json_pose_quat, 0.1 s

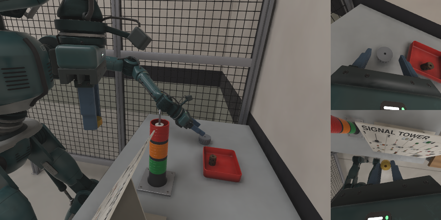R 484 -245 1084, 0 1 -100, 37 -93 -1, 27. L 688 278 835, 79 21 -58, 25 -97 -1, 78. Base. Camera 657 -506 1217, -16 92 -36, 98 19 5
{"right": {"position": [0.484, -0.245, 1.084], "rotation": [0.003, -0.982, -0.187, 0.002], "gripper": 0.027}, "left": {"position": [0.688, 0.278, 0.835], "rotation": [0.060, -0.882, -0.111, -0.455], "gripper": 0.078}, "base": [0.000, 0.000, 0.000]}

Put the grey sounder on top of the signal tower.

{"right": {"gripper": 0.000}, "left": {"position": [0.703, 0.280, 0.817]}}
